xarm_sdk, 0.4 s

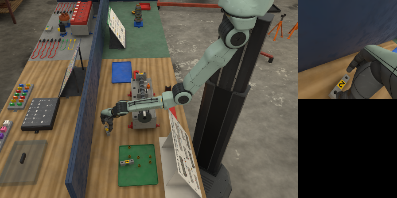R 417 -548 57, 15 -5 -99, -32 -95 0, 38, tips 19 16 149, 19 94 150, 8 53 90, -13 49 80. Base. Camera 1145 248 1247, -62 -41 -67, -56 83 2
arm.set_servo_cartesian([417.1, -548.2, 57.1, -180.0, -8.9, -18.6])
arm.set_gripper_position(284)
arm.move_thumb(19.4, 15.8, 148.8)
arm.move_index(19.4, 94.3, 149.9)
arm.move_middle(7.8, 52.6, 89.5)
arm.move_ring(-13.3, 48.5, 79.8)
base.move(0.0, 0.0, 0.0)

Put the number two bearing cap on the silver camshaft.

arm.set_servo_cartesian([411.2, -557.1, 63.0, -180.3, -6.3, 5.3])
arm.set_gripper_position(137)
arm.move_thumb(19.4, 31.5, 148.8)
arm.move_index(19.5, 82.9, 149.9)
arm.move_middle(7.8, 52.1, 89.1)
arm.move_ring(-13.3, 48.5, 79.2)
base.move(-0.1, 0.0, 0.0)
